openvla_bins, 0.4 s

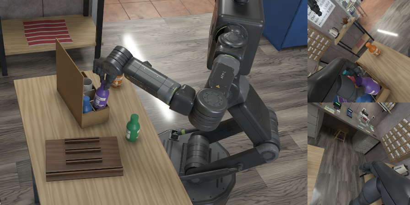R -173 -486 1562, -14 72 68, -98 -20 1, 96, tips 15 -12 123, 21 106 124, 4 106 125, -13 107 122, -28 104 102. L -169 -68 1429, -30 68 67, 20 73 -65, 20, tips 15 -28 124, 24 -63 126, 6 -63 126, -10 -42 56, -22 -42 51. Base. Camera 1117, 14 -72 -68

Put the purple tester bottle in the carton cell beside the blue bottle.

127 128 128 128 128 128 255 128 128 128 128 128 128 128 128 128 128 128 128 128 128 128 114 144 143 127 144 112 15 128 128 128 128 128 128 128 128 128 128 128 128 128 128 128 128 128 128
